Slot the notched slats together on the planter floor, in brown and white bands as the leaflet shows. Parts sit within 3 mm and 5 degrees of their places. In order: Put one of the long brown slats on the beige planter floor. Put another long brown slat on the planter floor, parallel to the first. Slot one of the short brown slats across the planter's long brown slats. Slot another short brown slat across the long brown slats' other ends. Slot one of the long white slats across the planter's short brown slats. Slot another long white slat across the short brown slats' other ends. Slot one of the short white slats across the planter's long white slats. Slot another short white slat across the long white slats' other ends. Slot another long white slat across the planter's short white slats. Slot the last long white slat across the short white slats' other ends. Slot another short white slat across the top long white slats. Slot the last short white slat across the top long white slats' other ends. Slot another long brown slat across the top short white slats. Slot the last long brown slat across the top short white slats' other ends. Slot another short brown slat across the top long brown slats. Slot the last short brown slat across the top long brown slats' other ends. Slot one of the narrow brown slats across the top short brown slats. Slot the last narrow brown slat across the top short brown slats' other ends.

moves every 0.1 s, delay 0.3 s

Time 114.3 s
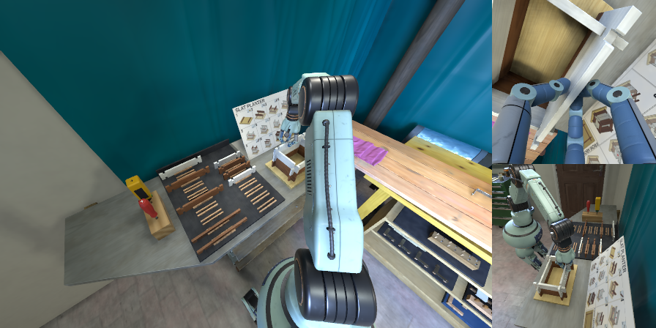C547 R554641414503600499439503579003t500487645i505506643m495506643e545544335 E464547

R500500500
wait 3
Rt500516491i484489487m516489487
R500501500t500503498i497498498m503498498
Rt500498500i502501500m498501500
Rt500496500i504502500m496502500
hold
hold
Rt500501500
Rt500499501i505501502m495501502
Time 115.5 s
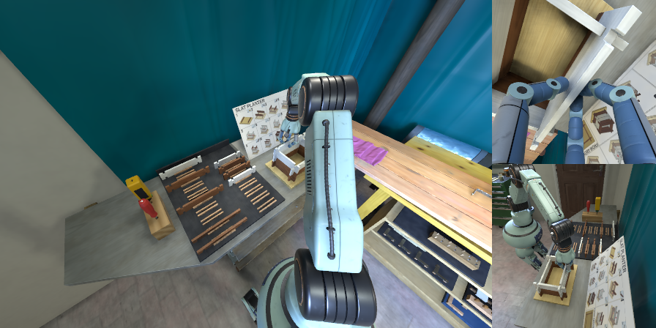C547 R554641414503600499439503579011t500483645i508508643m491508643e545544335 E464547

Rt500498501i506501503m494501503
Ri506501503
Rm496501501
R500498500t500494501i506503501m494503501
R500491500t500495500
R500482500t500496500m496502500
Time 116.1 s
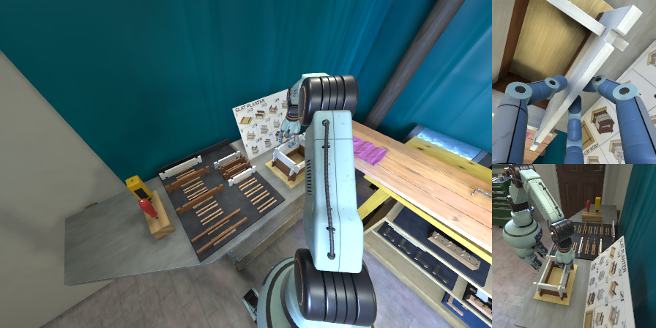C547 R554641414503600499439503579020t500481646i515509646m485509646e545544335 E464547

R500473500i502501500m498501500
R494470499
R480476496501500501500i501500500
R466484495
R455491493501500501500
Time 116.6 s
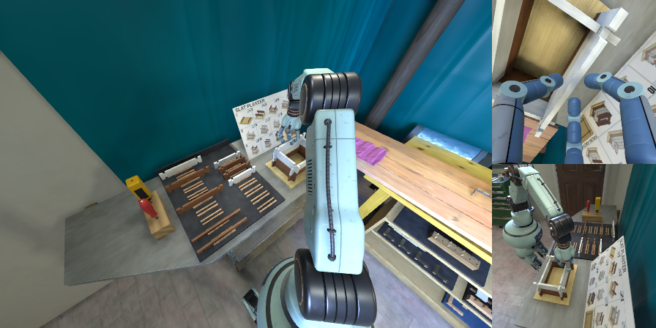C547 R554632414503600499439503579031t500476647i520512647m480512646e544541332 E464547

R448497492
R447500492501501502500
R447503493
R447504493501500502500
R447505492501500502500
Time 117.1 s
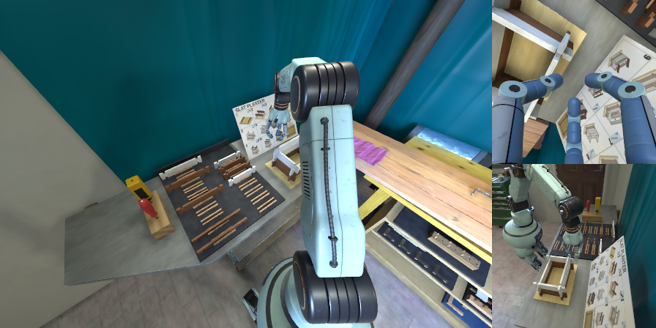C547 R532626411502600501439500579032t500476647i521512647m480512646e534535326 E464547

R448506492502500502500
R447507492
R448508492501500502500
R447509493501500502500
R448509493502500502500
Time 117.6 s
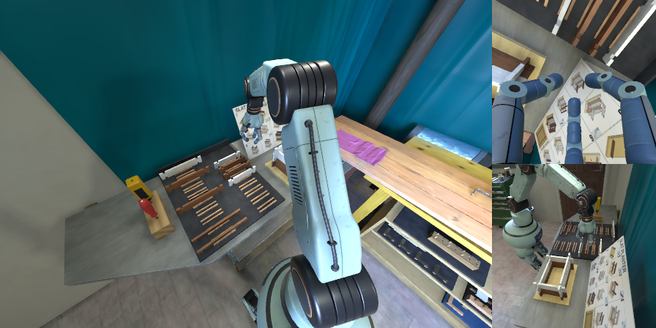C547 R502628406499600504439496579032t500476647i521512647m480512646e523536324 E464547

R447510492
R447509492501500502500
R448511492501500502500
R448511493502499502500
R447512493502499502500
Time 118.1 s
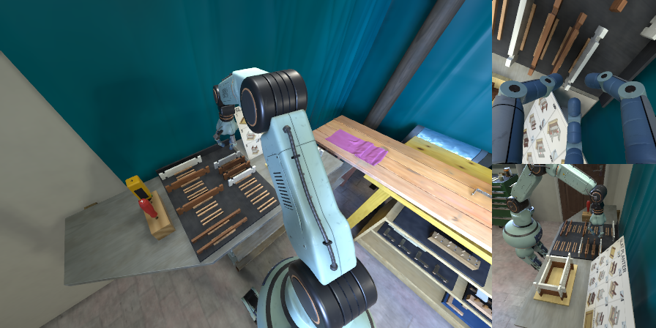C547 R473633401497600506440493579032t500476647i521512647m480512646e510541324 E464547

R448512492502500502500
R449513492
R449513493501500502500
R449514493502500502500
R449516493502500502500
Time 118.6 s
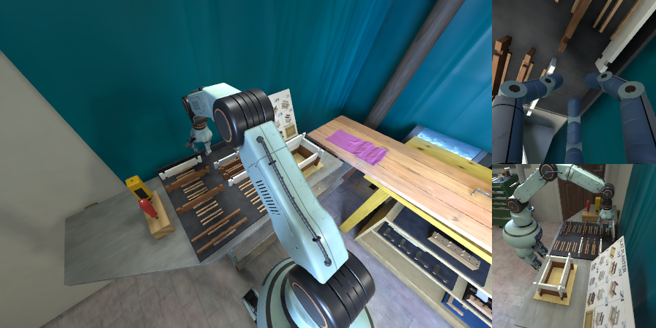C547 R443640396494599509439489579032t500476647i521512647m480512646e496552324 E464547

R452517493
R459518494501500502500
R470517496
R484514498501500501500
R495510500
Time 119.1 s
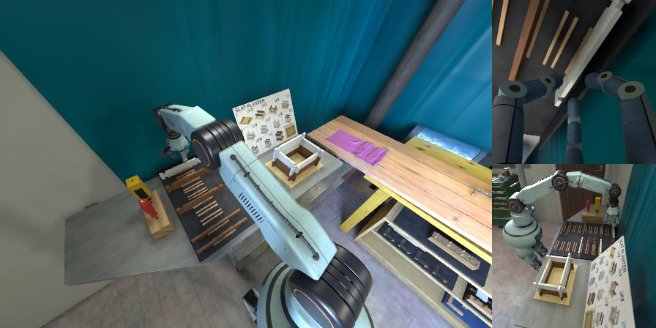C547 R416648392492599511440487579032t500476647i521512647m480512646e481573325 E464547

R499504501501500501500
hold
hold
hold
R501508500
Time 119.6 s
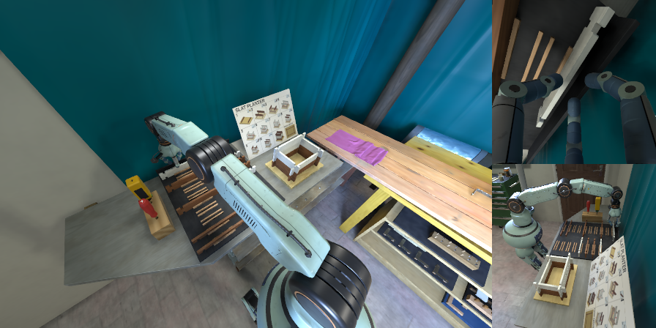C547 R410654391491599512440485579032t500476647i521512647m480512646e479579324 E464547

R501516499t500504500i496498500m503498500
R501518499499500499500t500507497i490494496m509495496
R500516500t500503500i497498500m503498500
R500511500t500508497i490494495m509494496
Rt500499502i503501502m498501502
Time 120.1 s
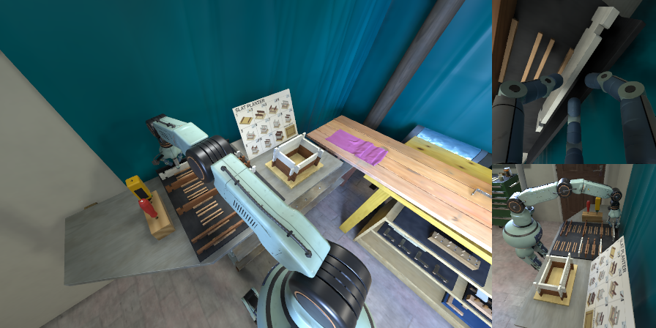C547 R410658390491599512440485579028t500478646i519511647m481511646e478581325 E464547

Rt500504498i494496497m506496497
Rt500496501i505503502m500500502
Rt500497501
Rm500500502
Rt500498501m502498501
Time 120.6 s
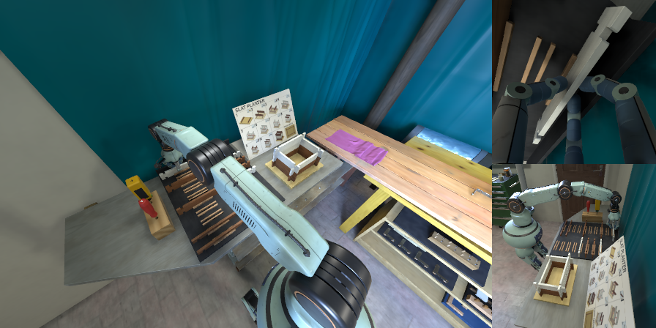C547 R410662390492599511440486579014t500483645i512507644m488507644e478582325 E464547

Rt500505498i494497498m506497497
Rt500517492i479488488m519489487
Rt500504501i497498501m501500501
Rt500496502i502501503m494502503
Rt500506497i496497498m505495497
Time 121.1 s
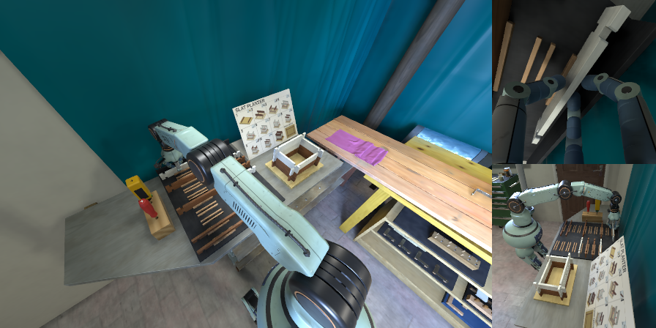C547 R410662390491599511440486579013t500482645i514508645m491505645e478582325 E464547

Rt500518489i480488484m521486483
Rt500530481i468481471m533480469
Ri472483474m529481473
Rm528482473
Rt500527483i473483475
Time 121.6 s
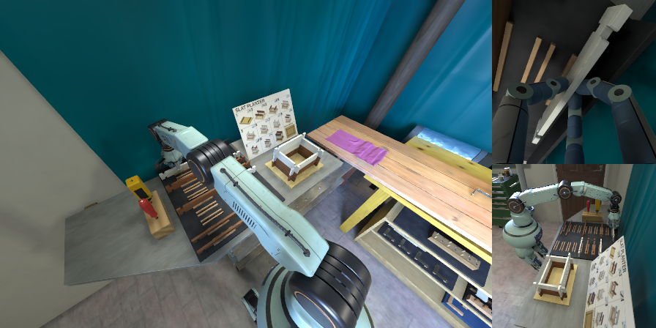C547 R410662390492599511440486579003t500485645i506505642m496504643e478582325 E464547

Rm528481472
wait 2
R500493500
R500485500
R503472500
R508461500
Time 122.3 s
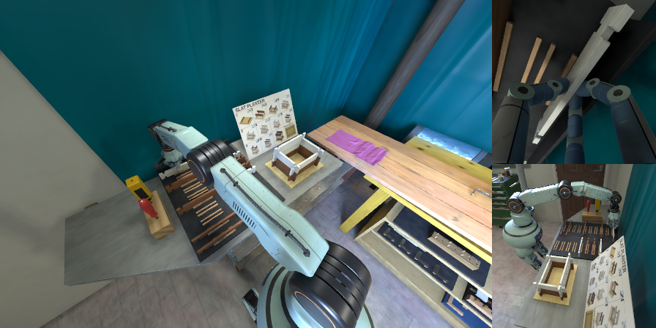C547 R410661390492599511440486579002t500486645i506505642m496505643e478582325 E464547

R520457500
R532460499499500499500
R541464499
R546470499498500498500
R548475498
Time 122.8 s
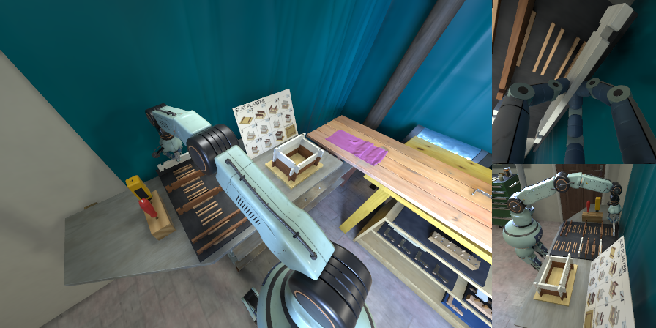C547 R418641391492599511440486579002t500486645i506505642m496505643e485564323 E464547

R550478499498500498500
R551481499
R551484499498500498500
R553484499
R553486500
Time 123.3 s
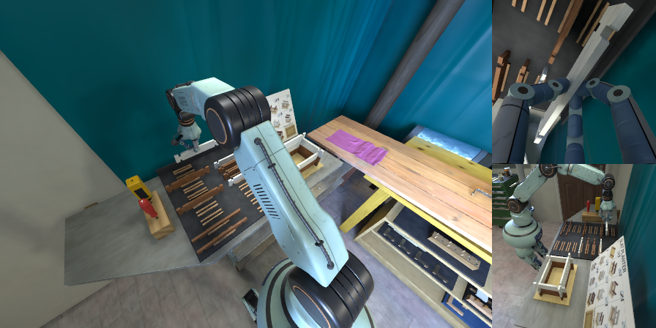C547 R445628391493599509440489579002t500486645i506505642m496505643e501542318 E464547

R552488500498500498500
R553489499
R553490499498500498500
R553491499
R554492500499500498500
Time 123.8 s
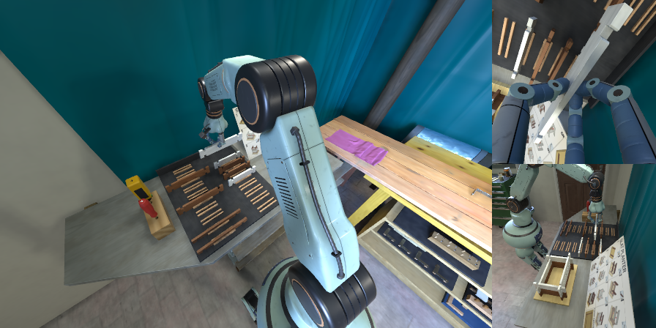C547 R475620391495600507439492579002t500486645i506505642m496505643e516529313 E464547

R554492500499500498500
R554494499498500498500
R553495499
R554495500499500498500
R554496499499500498500
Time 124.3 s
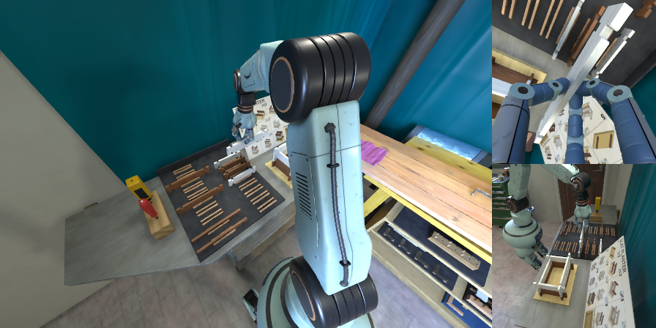C547 R504616391497600504439495579002t500486645i506505642m496505643e527523308 E464547

R554497500499500498500
R553498500498500498500
R553500500
R554502499499500498500
R554503499499500498500
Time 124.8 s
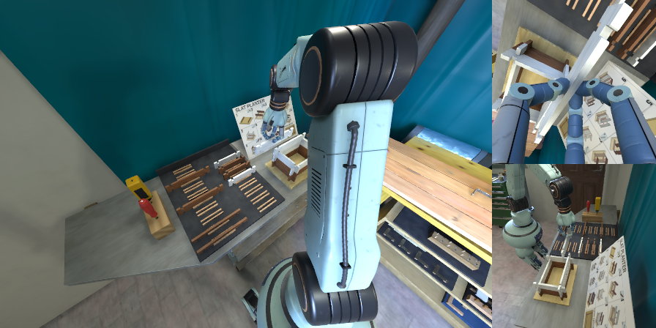C547 R535614391499600502439498579002t500486645i506505642m496505643e537521307 E464547

R553505499499500498500
R549510500499500498500
R543513500
R528514500499500499500
R514512500
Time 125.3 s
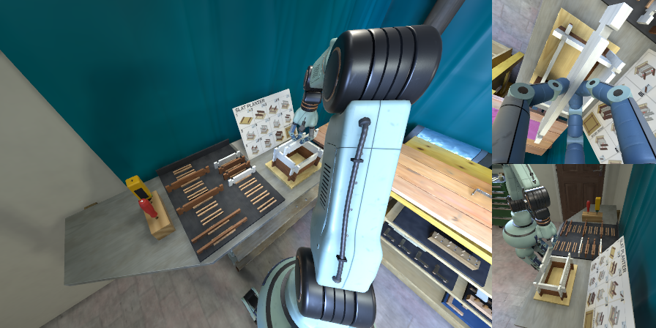C547 R564617391501600500439501579002t500486645i506505642m496505643e546523311 E464547

R504507500
R501502500
R500500500
hold
R499501500
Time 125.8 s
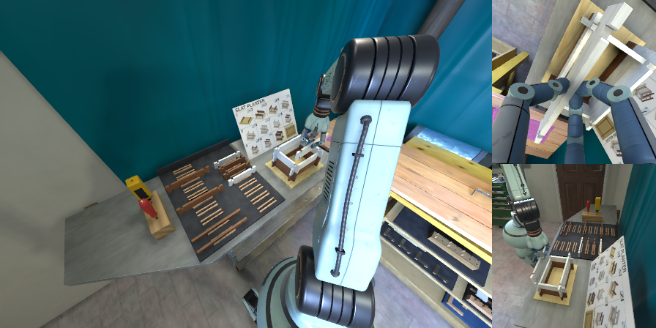C547 R573622391502600499439502579002t500486645i506505642m496505643e550525314 E464547

R500504500
R500509500501501500500
R501516500502502500500
R501521500502502500500
R500518501502502501500
R500512500
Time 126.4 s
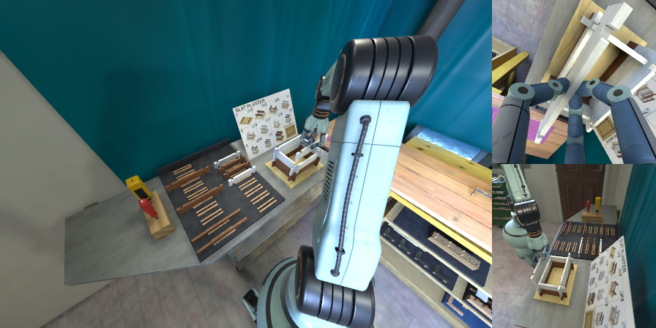C547 R572625391502600500440501580002t500486645i506505642m496505643e550525315 E464547

R500506500500500500500
hold
hold
hold
hold
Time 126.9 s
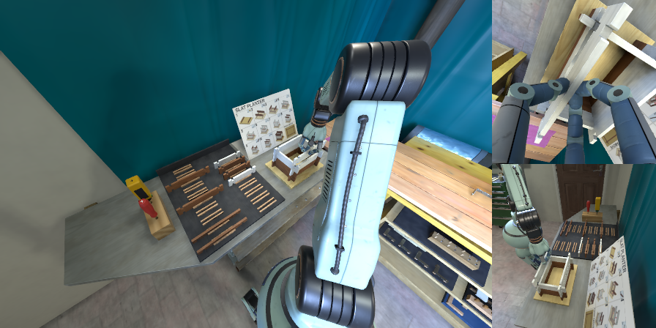C547 R573632391501600502441499581002t500486645i506505642m496505643e550527316 E464547

R500501500
R500503500
R500504500
R500505500
R500505500
R500505500
R500505500
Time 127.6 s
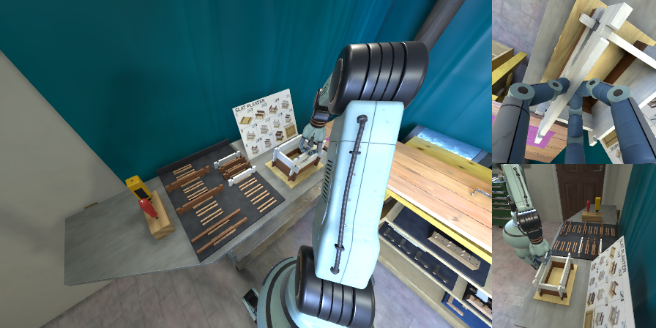C547 R573633391501600502441499581002t500486645i506505642m496505643e551527317 E464547

R500505500
R500505500
R500505499
R500505500
R500505500
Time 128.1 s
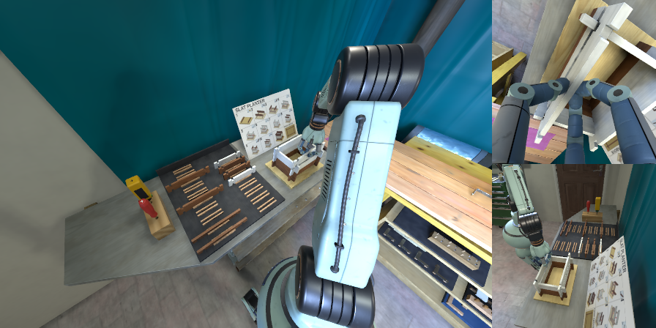C547 R573636391501600502441499581002t500486645i506505642m496505643e551528318 E464547

R500505500
R500503500
R500502500
hold
hold
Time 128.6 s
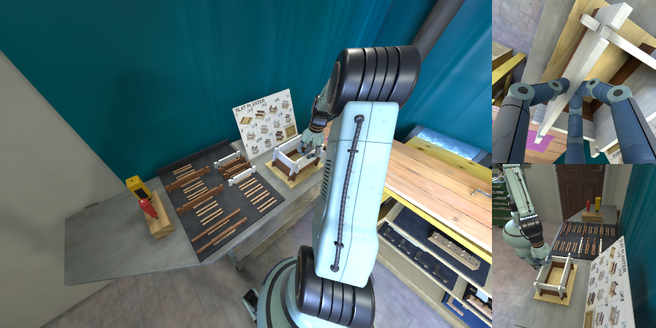C547 R573638391501600502441499581002t500486645i506505642m496505643e551529319 E464547

R500500500
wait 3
Rt500517491i482489487m519487485
R500501500t500503499i497498498m504498498
R500502500t500498500i502501500m498501500
Rt500497500i503502500m496501500
hold
hold
Ri501500500
Rm501500500
Ri499500500
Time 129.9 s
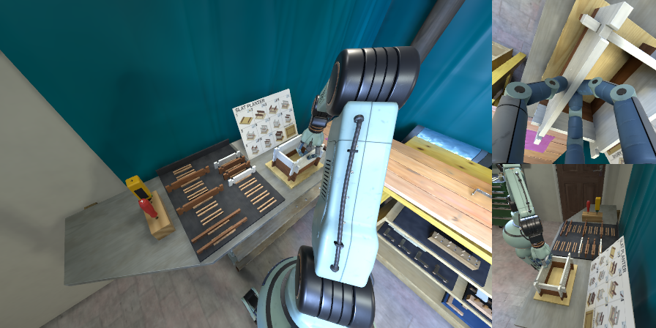C547 R573639391501600502441499581010t500482645i509507643m493506644e551529319 E464547

Ri499500500
hold
R500497500t500494500i506503501m491505501
R500491500t500493501i509504503m488505502
R499482500t500495501i509504503m489504502
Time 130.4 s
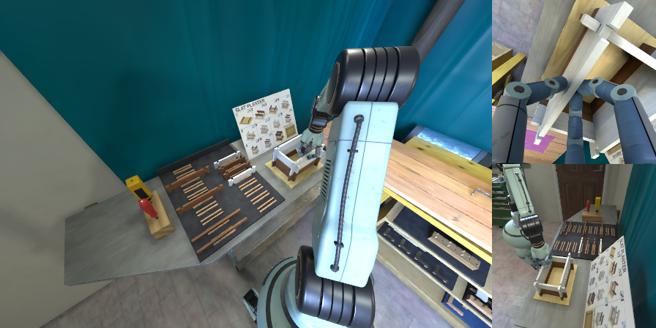C547 R573639391501600502441499581010t500482645i509507643m493507644e551529319 E464547

R497473499t500499501i507503502m493502502
R488472498i504502501m496501501
R472480496
R458491495499499500500
R449500494t500499500
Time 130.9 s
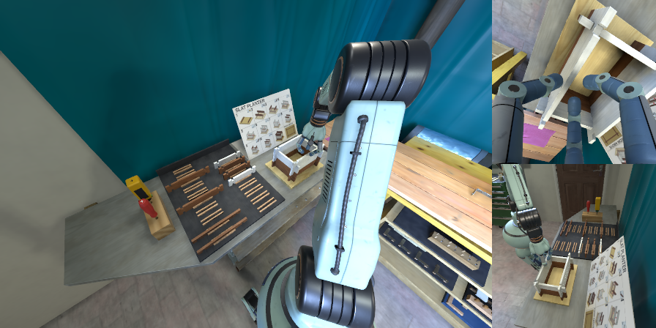C547 R570628391501600502441499581030t500476646i519511646m481512646e549525314 E464547

R446507494
R447512494i501500500
R448514494
R449516494499500501500
R449518494499499501500
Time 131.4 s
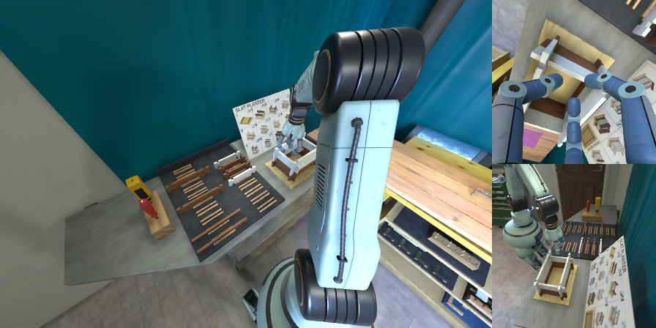C547 R543629387502600501441500580032t500476646i520512646m479512646e539523310 E464547

R450519495
R451520495
R451523494
R454524495499500501500
R457526496
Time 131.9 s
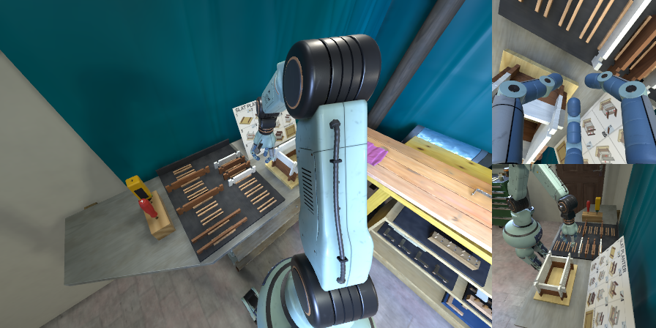C547 R515639383502600500440501580032t500475646i521512646m479512646e528526313 E464547

R467525496
R482520498500499501500
R494514499
R499506500
hold
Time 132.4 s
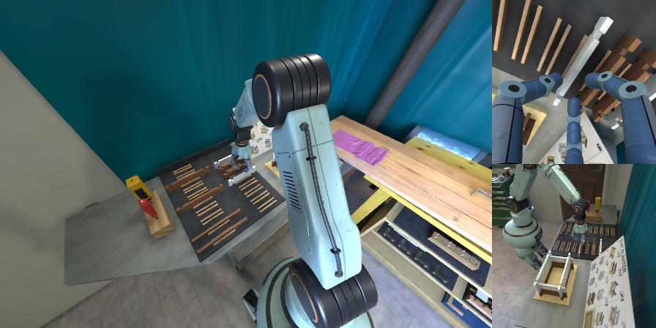C547 R496652381502600499439502579032t500475646i521512646m479512646e519533319 E464547

R500500500
hold
R500502500
R500506500
R500512500
R500519500
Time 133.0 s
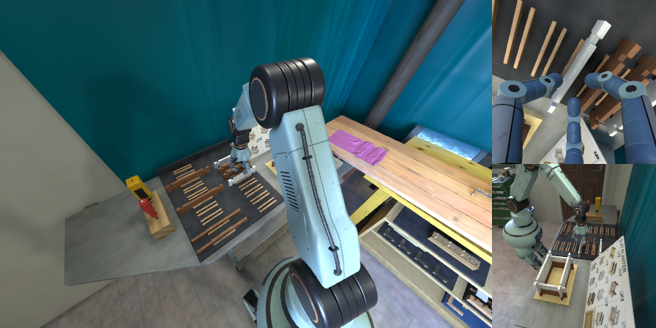C547 R495654381501600499439501579032t500475646i521512646m479512646e518533319 E464547

R500522500t500505500i496498500m503498500
R500518500
R500511500t500502499i498499499m502499499
Rt500508497i489494495m512493495
Rt500502499i498499499m503499499
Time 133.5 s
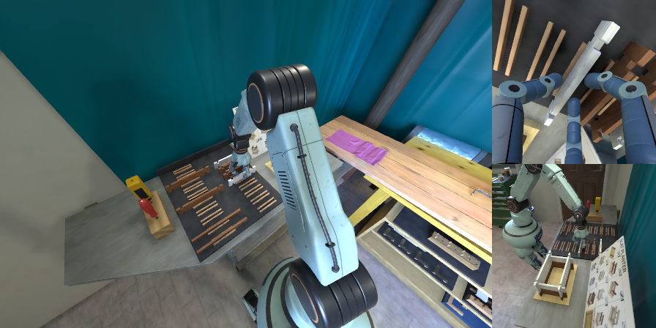C547 R495662381501600499439501579028t500478646i519511646m481511646e517538324 E464547

Rt500507498i492495497m508495497
Rt500496502i499499503m499500503
Ri501500503
Ri500500502m495503502
Rt500502499i498499499m502499499
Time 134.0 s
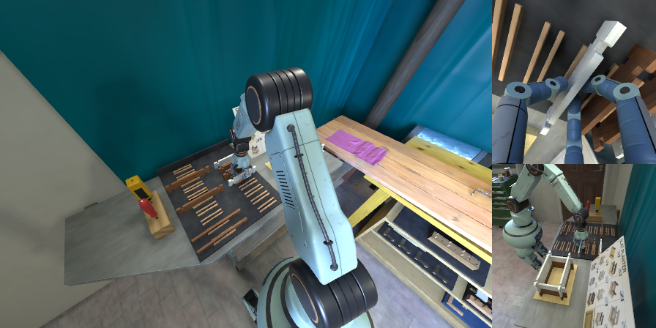C547 R495664381501600499439501579013t500484645i512507644m489507644e516538324 E464547

Rt500515493i483490489m518490489
Rt500504500i498499500m503498500
Rt500496502i505502503m500500503
Rt500508496i492494495m508494495
Rt500521488i477486481m523486481
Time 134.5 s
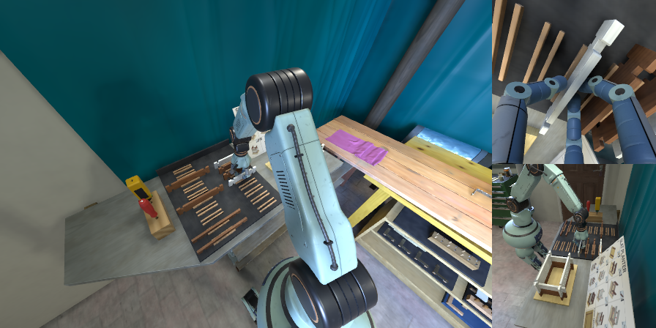C547 R495664381501600499439501579005t500484645i506505643m493505643e517538324 E464547

Rt500530481i467481469m531481469
Ri471482472m528482472
Ri471482473m528482473
hold
Rt500526483
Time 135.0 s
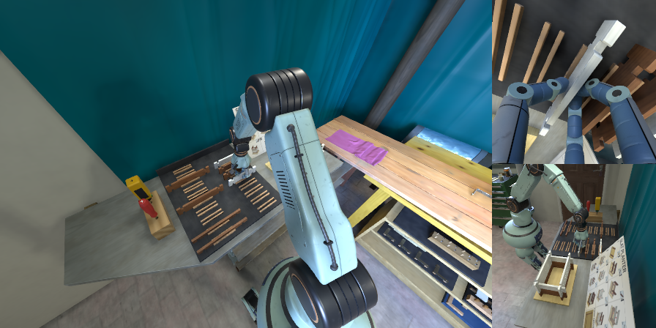C547 R495664381501600499439501579003t500486645i505505643m495505643e517538324 E464547

hold
R500494500
R500487500500501501500
R502475500500503501500
R504463501500505500500
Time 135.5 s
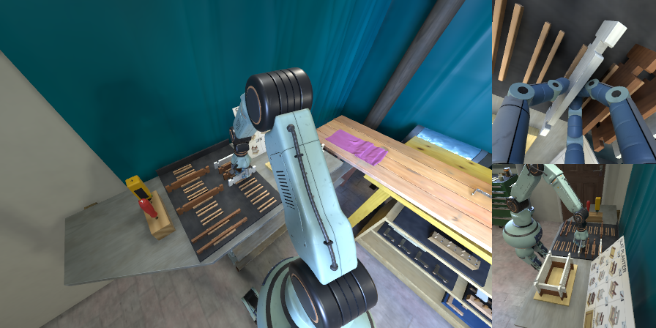C547 R495664381501600499439501579003t500486645i505505643m495505643e517538324 E464547

R511457504500511500500
R519458507500516500500
R526463510500519500500
R531467513500520500500
R535472514499519499500
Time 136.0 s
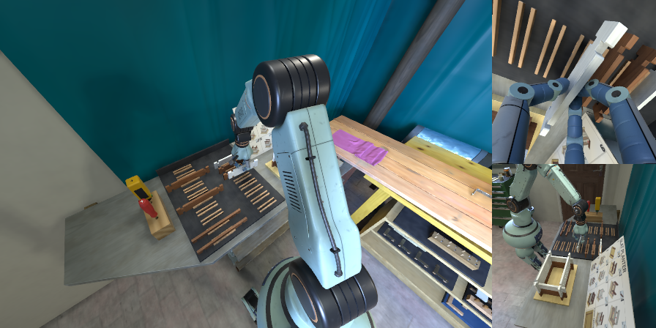C547 R499646382500600500450500586003t500486645i505505643m495505643e522529316 E464547

R537476515499519499500
R540479516500519500500
R540482516500518500500
R541484517500519499500
R542487517500519499500
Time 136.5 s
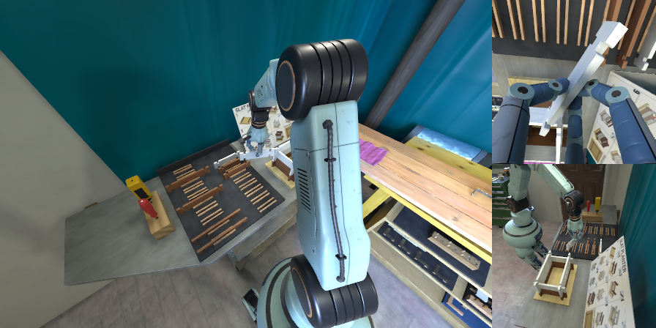C547 R517630390500600499485501599002t500486645i505505643m495505643e531526314 E464547

R543489518501519500500
R543490518501519500500
R544491518500519499500
R543493517500519499500
R543495517500519500500
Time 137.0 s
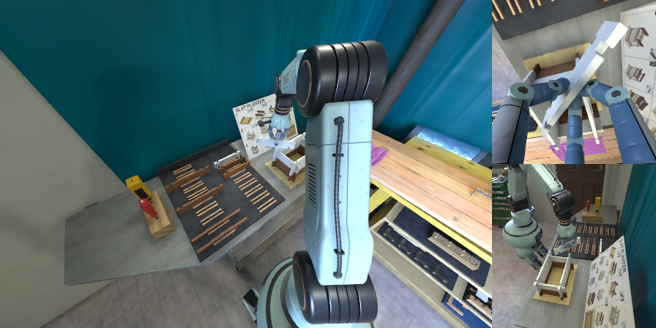C547 R541622400499600500521500598002t500486645i505505643m495505643e540528319 E464547

R544496518500519500500
R545498518501519499500
R545499518501519499500
R542502517500519500500
R541505517500518500500
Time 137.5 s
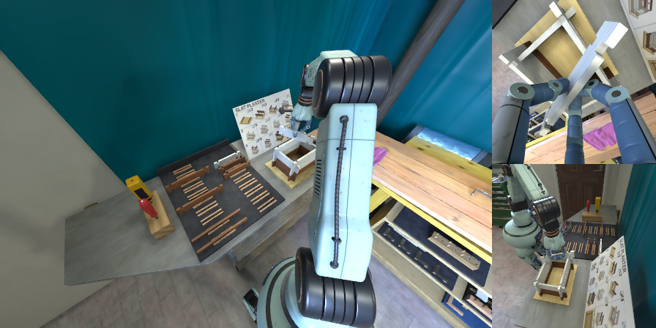C547 R565619410500600500555501583002t500486645i505505643m495505643e551536327 E464547

R531508513501514499500
R518509508501509499500
R508506503500505500500
hold
hold
